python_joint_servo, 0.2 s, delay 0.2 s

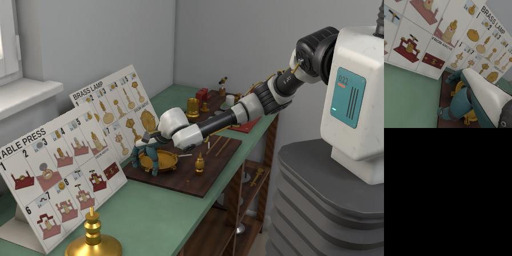R joints -20 50 93 10 -60 81, 326 -582 72, 0 0 -100, 47 -88 0, 65, tips 15 7 124, 24 87 126, 6 86 125, -10 40 66, -22 39 60. Torso joints 443. Base. Camera 719 703 834, -36 -84 -41, -93 37 5
arm.servo_j([-0.347, 0.871, 1.624, 0.176, -1.051, 1.407])
arm.gripper.move(0.065)
arm.move_thumb(0.015, 0.007, 0.124)
arm.move_index(0.024, 0.087, 0.126)
arm.move_middle(0.006, 0.086, 0.125)
arm.move_ring(-0.010, 0.040, 0.066)
arm.move_little(-0.022, 0.039, 0.060)
torso.move(0.443)
base.move(0.000, 0.000, 0.000)

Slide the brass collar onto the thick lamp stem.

arm.servo_j([-0.349, 0.870, 1.633, 0.171, -1.059, 1.411])
arm.move_middle(0.006, 0.087, 0.125)
base.move(-0.029, -0.055, -0.068)
